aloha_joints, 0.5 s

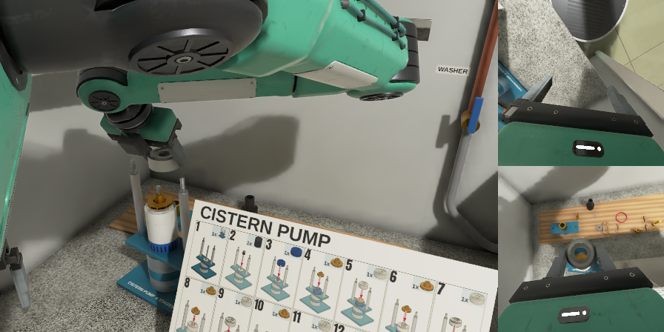R joints 56 56 -81 133 31 -104 -67, 472 -300 1076, 43 -38 -82, -66 -75 1, 56. L joints 13 10 -54 116 18 -115 61, 347 3 942, 0 0 -100, 0 100 0, 110. Torso joints 837. Base. Camera -203 -198 1402, 83 -32 -46, -36 -93 0
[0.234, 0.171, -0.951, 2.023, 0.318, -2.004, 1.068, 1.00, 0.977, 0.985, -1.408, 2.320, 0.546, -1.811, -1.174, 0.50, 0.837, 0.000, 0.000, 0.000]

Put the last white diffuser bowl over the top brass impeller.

[0.233, 0.170, -0.951, 2.023, 0.317, -2.004, 1.068, 1.00, 0.925, 0.922, -1.436, 2.287, 0.497, -1.850, -1.084, 0.42, 0.837, 0.000, 0.000, 0.000]
